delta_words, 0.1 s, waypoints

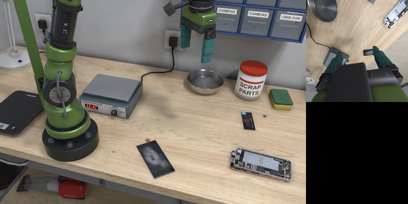R 127 383 758, 0 100 0, 47 0 -88, 94. Camera 656, 0 60 80, 100 -1 0

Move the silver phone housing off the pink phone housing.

hold
